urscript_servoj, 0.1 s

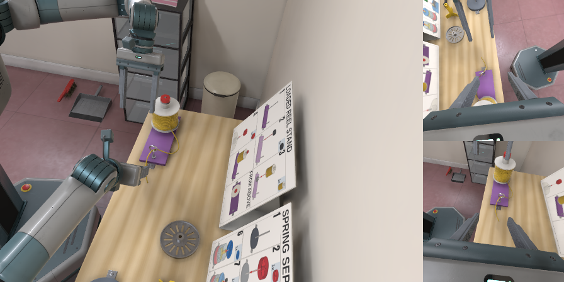R joints 65 60 -65 123 -83 60 -23, 524 -156 923, 12 66 -74, 98 -18 0, 80. L joints 84 33 -69 112 -80 85 -20, 525 29 993, -7 -42 -91, -98 17 0, 80. Torso joints 637. Base. Camera 667 -726 1668, 9 68 -73, 99 -2 10
servoj([1.1425, 1.0495, -1.1260, 2.1519, -1.4474, 1.0514, -0.4020]) # right
rq_move(95) # right
servoj([1.4653, 0.5697, -1.2074, 1.9589, -1.3878, 1.4766, -0.3520]) # left
rq_move(95) # left
set_torso([0.637])
set_base([0.000, 0.000, 0.0000])

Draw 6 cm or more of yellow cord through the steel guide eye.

halt
